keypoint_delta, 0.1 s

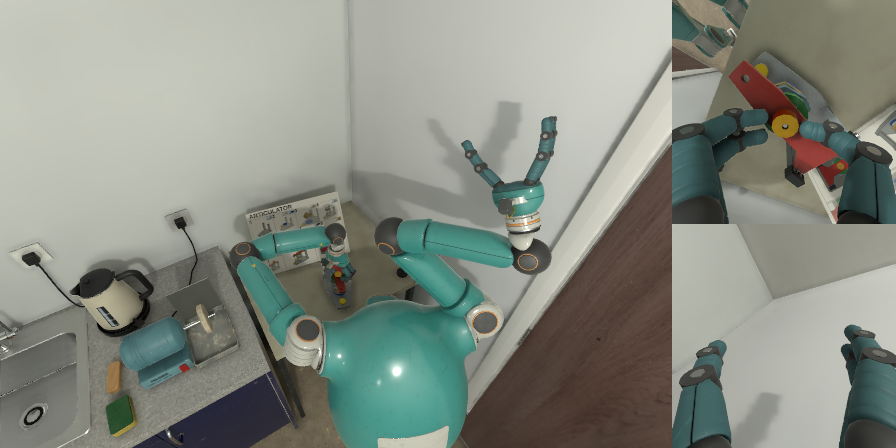R 298 363 560, -23 -77 60, 68 -56 -47, 126, tips 0 -75 146, 12 74 147, -12 74 147. L -47 1075 771, 0 100 0, -85 0 52, 31, tips 0 25 130, 12 -23 131, -12 -24 131. Base. Camera 2045, -4 72 70, 100 5 0

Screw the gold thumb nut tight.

R500500500i500500500m500500500 L500500501504500475498500523t500494500i500504500m500505500 B500500500
